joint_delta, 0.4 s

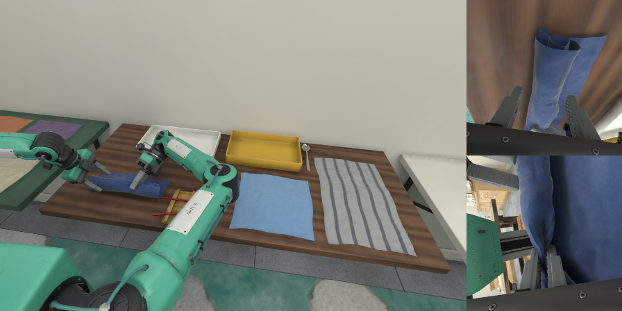R joints 85 21 -96 67 -33 100 -28, 558 -38 40, -78 40 -48, 51 -3 -86, 9. L joints 103 42 -104 117 -94 55 -20, 555 79 63, 26 -38 -89, 95 -7 31, 58. Torso joints 476. Base. Camera -41 -431 698, 78 4 -62, 8 -100 4

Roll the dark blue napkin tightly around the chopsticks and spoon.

R497498501496506505502498 L481528476603195470660500 B500500500
